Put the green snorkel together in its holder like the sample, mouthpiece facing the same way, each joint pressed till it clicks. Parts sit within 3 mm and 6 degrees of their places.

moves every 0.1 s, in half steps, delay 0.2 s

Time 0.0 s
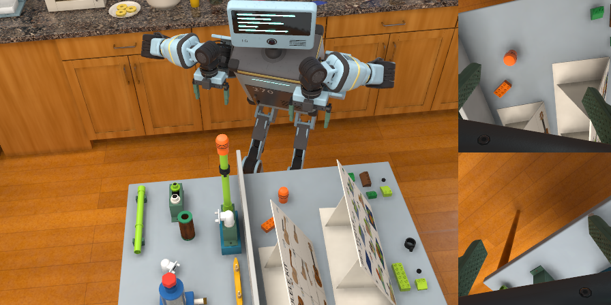C545 R465811636500600500593500464110e408777684 L551793579500600500594500465110e615768609

hold
B503498503
B510493511
B520487522
B530480532
B538475540
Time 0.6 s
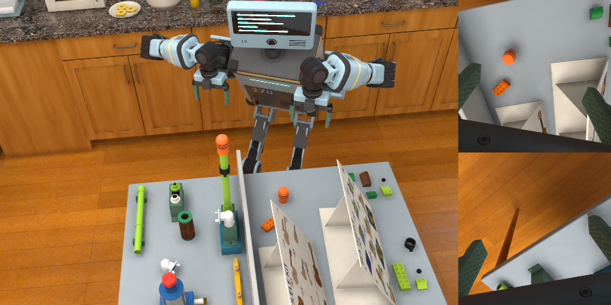C545 R464810631500600500595500468110e405777676 L552792577500600499595500469110e614768609

B544472546
B548470551
B550469552
B549470551
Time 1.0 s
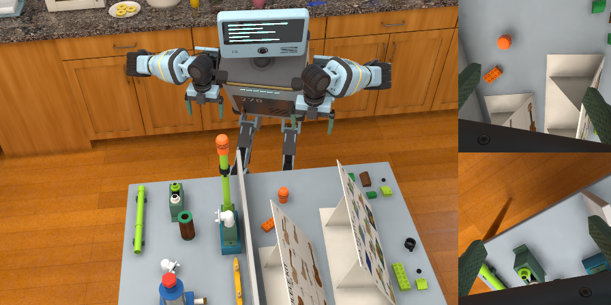C545 R458811608500600500598500481110e394777645 L553792566500600499598500482110e610768606

B545472548
B540475543
B533479535
B524484526
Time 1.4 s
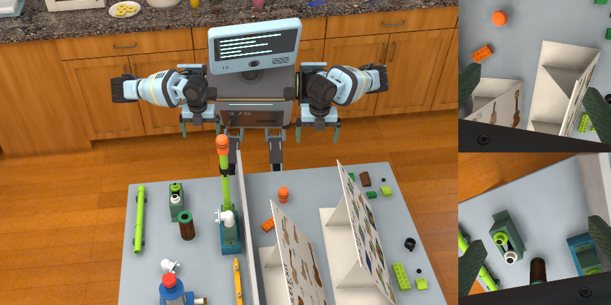C545 R456811581500600500600500496110e387777609 L556793554500600500600500496110e607768603

B514491516
hold
hold
hold
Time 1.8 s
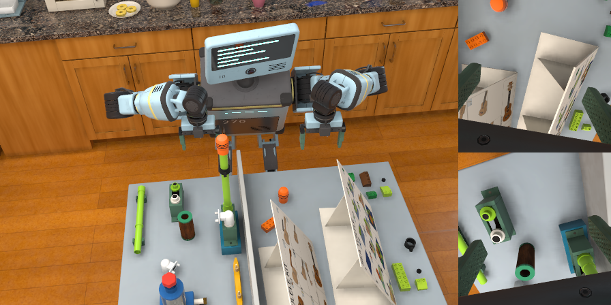C545 R457811572500600500600500501110e386777596 L558793549500600500600500502110e606768602

hold
hold
hold
hold
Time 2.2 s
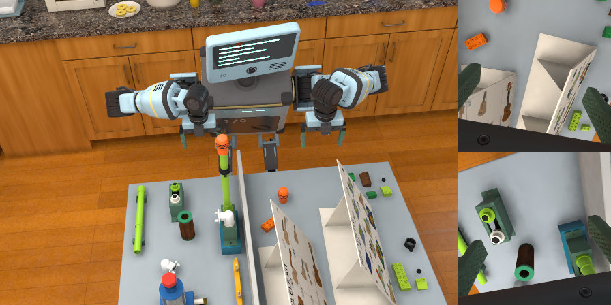C545 R457811572500600500600500501110e387777596 L558793550500600500600500502110e606768602

R492508488502510500493 L522506494500490500496
R483516472506520499483 L544512484500482500490
R479522461508528500500 L564516476498474500500
R476526456508534500489 L575518474498468500493
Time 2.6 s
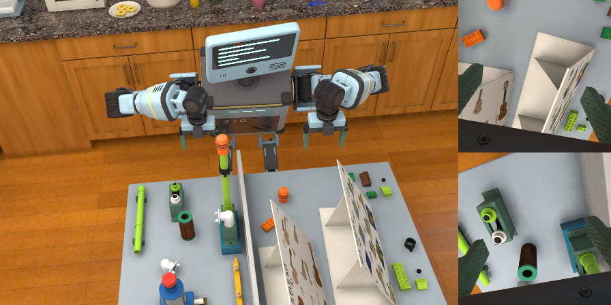C545 R456812570500600502600500493093e386778596 L562794549500600500600500508100e608769603

R473528454509536498500 L577520475498468500500e528514514
R473528452509534498491 L577520475498468500494e524512513
R473528452509534498500 L577518475498466498500e522514513
R475528452507536495495 L577518475498468498495
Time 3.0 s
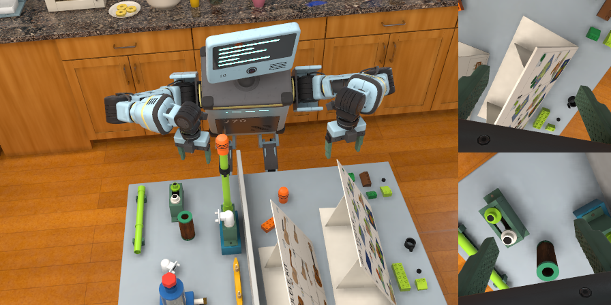C545 R449819558503600509594500465073e385783594 L581798543500600498594500535087e614773606

R475528452507536495500 L575518474498470500500
R473528452507534495497e499512494 L570520477500470500496
R475526450507534495500 L561520480500470500500
R477526451507534495500 L553522482502472500500
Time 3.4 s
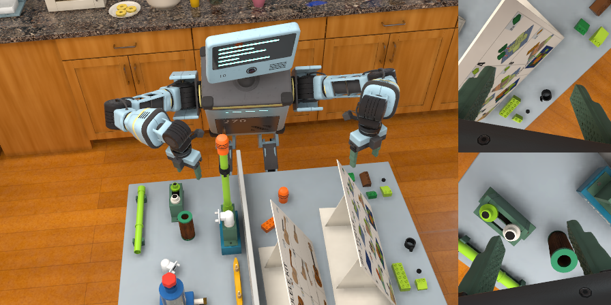C545 R445825549509599513583500444065e384786593 L596802539501600498584500554078e618777607

R477528451505534493500 L548528483504472503500
R475528450505536493500 L544532484505470505497
R475528450505536493500 L540536486507468505500
R478528449505534493500 L535540487509466508500
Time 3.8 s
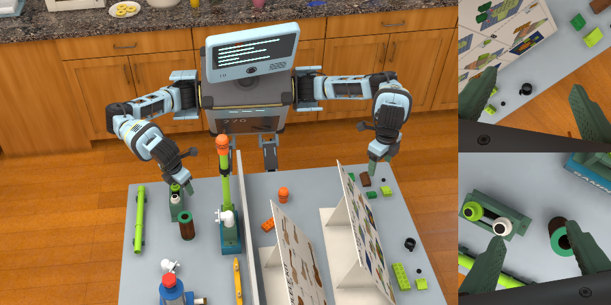C545 R439831536519597515562500422065e385790590 L608809535498600501568500573075e619780606

R478528447504534493500 L529542487508466510500
R476528448504536493500 L527542489508468512500
R476528448504536493500 L524542491508470512500
R478528449502534492500e511512488 L522540492506470511500
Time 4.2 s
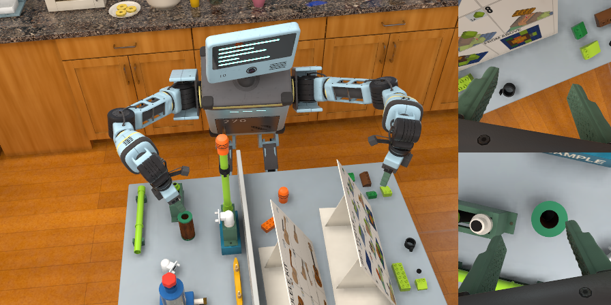C545 R435837526527595513542500409065e386795588 L614817533490599506550500587075e620785603

R478530447500534492500 L522538490504470513500e505514497
R476530446500536492500 L523538488504470513500e503516495
R476530446502536490500 L521538488504470513500
R478532447502534490500 L523542488504470513500
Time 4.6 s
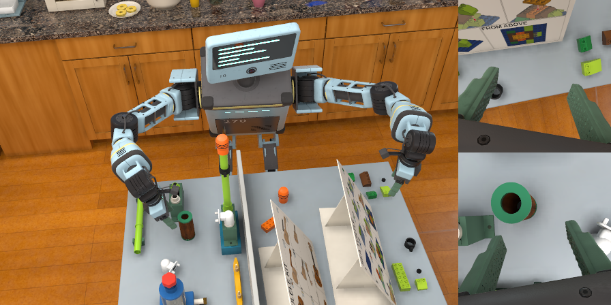C545 R430843514536593506517500401065e389798585 L619825531479598506529500596075e621789601

R478532447500534492500 L525540489504470513500
R478532447498536491500 L523538488501472515500
R476532446498536491500 L521538488499472514500
R476532448498534491500 L521538486500470512500
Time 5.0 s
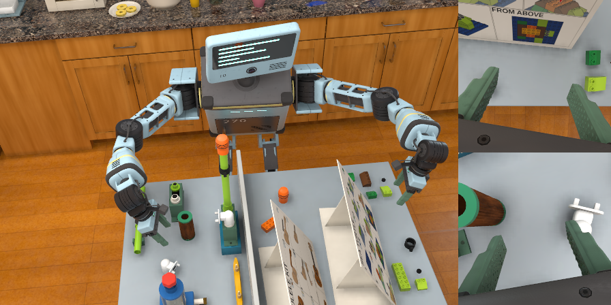C545 R425850502543590496490501401065e393804581 L624834528468595502507500600075e622795600

R480526455497530493500 L523538486500470512500
R485520464497522495500 L523538486499470514500
R492510480498512498500 L525538487497470514500
L524540484497470514500
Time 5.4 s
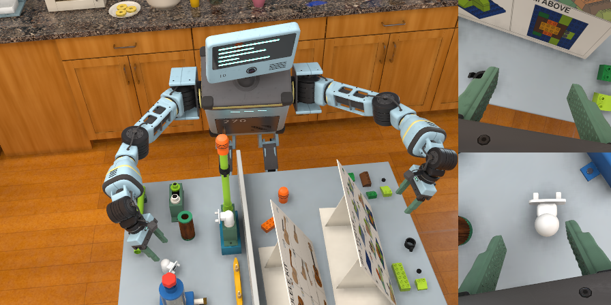C545 R421856492546588485468500405065e398809578 L628843525459591493484500599075e623801600

L524538484495470513500
L524536484495470513500
L521532486495470513500
L519530486494470511500
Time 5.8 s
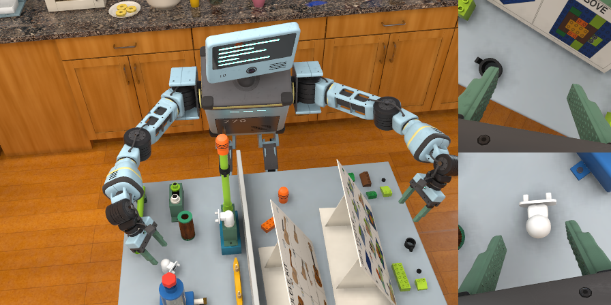C545 R421856492546588484467500406065e399809577 L634852521452585479459500591075e625807601

L517526485494468511500
L515520487492470511500
L511514488492470511500
L509512487492470511500
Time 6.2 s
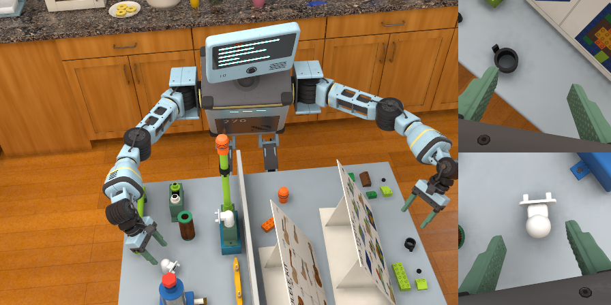C545 R421856491546588484467500406065e399809577 L638857519452580465441500581075e630811607

L507506487492472509500
L506504489492472509500e521500539
L504502489490470508500e522496543
L504500491490470508500
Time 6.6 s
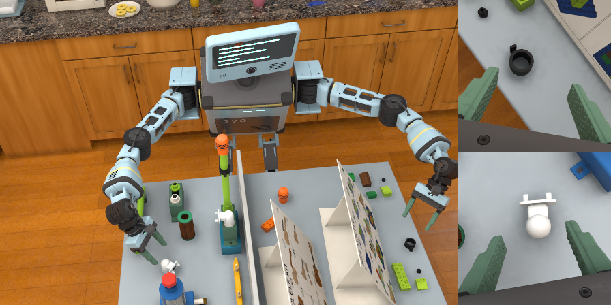C545 R421856491546588484467500406065e399809577 L639859516456574450425500566075e635812615

L504498491491474506500
L504502493493480503500
L501502496
L500500498498498502500
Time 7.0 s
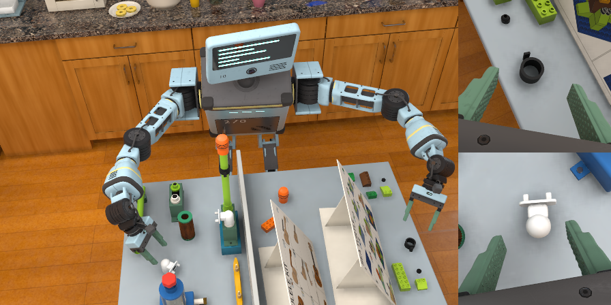C545 R421856492546588484467500406065e398809577 L640859514464569437413500549075e638812622

hold
L500500500500500500500
hold
hold
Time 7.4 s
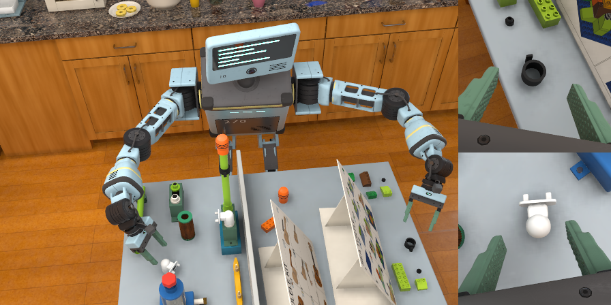C545 R421856492546588484467500406065e398810577 L640859514464568436413500549075e638813622

R501532496500502500500 L492528490500500500486
R503562495500502500496 L486554481500500500477
R510568492500502500500 L483560474
R514556491498502500495 L481546472500500500487
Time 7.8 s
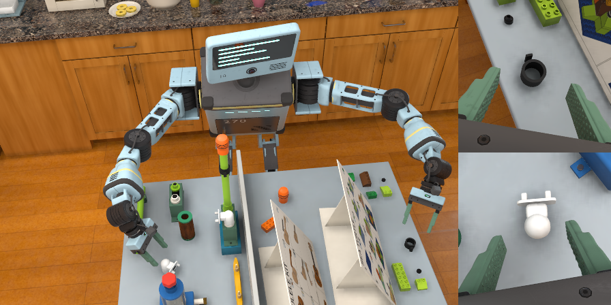C545 R421863491545588484466500406061e399813577 L639865512464568436413500549058e637815620

R516546493 L483536474
R518538493 L485530474
R513522495 L491518484
R504508499 L497506495
